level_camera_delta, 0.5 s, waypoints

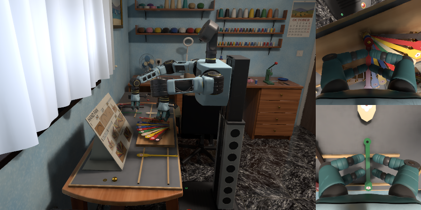R -167 619 1673, 0 100 -1, -4 -1 -100, 14, tips 19 -15 109, 19 15 109, -19 15 109, -19 -15 109. L 37 585 1358, -5 99 -13, -36 -14 -92, 1, tips 19 9 108, 19 -8 108, -19 -9 108, -19 9 108. Base. Camera 662, 0 32 95, 100 -1 0

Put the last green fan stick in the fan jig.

R500500500500500500501t500500500i500499500m500500500r500500500 L500511500500500500499t500498499i500503498m500504497r500496497 B500500500
